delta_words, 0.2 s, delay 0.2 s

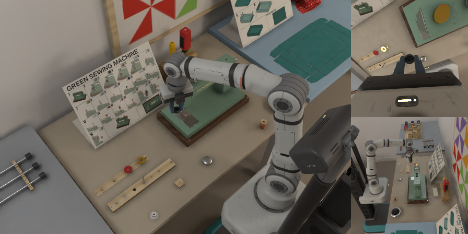R 7 1060 855, 0 100 -1, 93 0 36, 25. Base. Camera 2079, 0 79 61, 100 0 0

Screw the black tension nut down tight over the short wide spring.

R right 41 up 57 away 86 ccw 12 close 25
